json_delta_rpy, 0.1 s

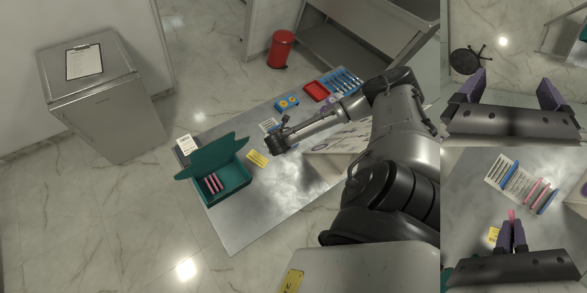R 262 -538 123, 14 -53 -84, -93 -35 6, 7. L 320 452 507, 23 -14 -96, -31 -95 6, 94. Base. Head -54 62. Camera 198 -52 874, 28 -38 -88, -81 -59 0

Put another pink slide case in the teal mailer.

{"right": {"position": {"x": 6.3, "y": 19.0, "z": 3.8}, "rotation": {"roll": -0.1, "pitch": 0.3, "yaw": 4.1}, "grip": 0.00}}
